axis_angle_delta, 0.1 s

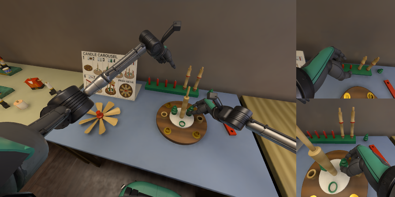R 517 -98 81, 11 61 -79, 97 -23 -4, 11, tips 16 28 124, 16 64 125, 6 45 63, -10 43 56, -22 42 51. L 662 39 251, 22 -56 -80, -93 -37 1, 28, tips 15 -17 124, 15 -77 125, 6 -43 74, -10 -40 66, -22 -39 60. Base. Head 15 41. Camera 126 21 539, 66 19 -72, 25 -97 -3

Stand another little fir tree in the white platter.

right position: 0.0 0.0 -0.6; gripper: 0.0; thumb: 0.1 1.7 -0.5; index: 0.2 -1.7 -0.6; middle: 0.0 0.0 0.0; ring: 0.0 0.0 0.0; little: 0.0 0.0 0.0
left position: 0.0 0.0 0.0; gripper: 2.8; thumb: 0.0 0.0 0.0; index: 0.0 -0.1 0.0; middle: 0.0 0.0 0.0; ring: 0.0 0.0 0.0; little: 0.0 0.0 0.0
base: 0.0 0.0 0.0
